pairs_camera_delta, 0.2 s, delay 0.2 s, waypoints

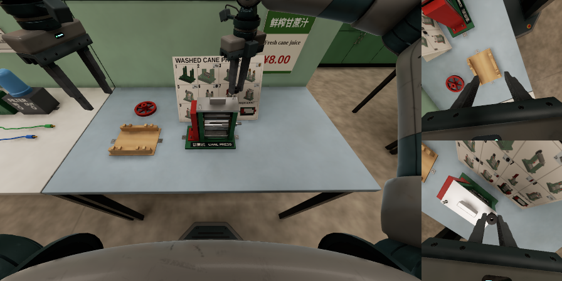R 93 -192 520, 0 61 79, 86 -40 31, 28. L -331 -126 410, 0 61 79, -26 77 -59, 69. Base. Head 0 52. Camera 1379, 0 -61 -80

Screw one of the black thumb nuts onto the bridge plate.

R: position x=-1 y=+7 z=+9 rotation rx=+0.2 ry=+0.6 rz=+0.6 grip=-28 | L: position x=+0 y=+0 z=+0 rotation rx=+0.3 ry=-0.2 rz=+0.3 | base forward=+0 left=+0 turn_left=+0.0
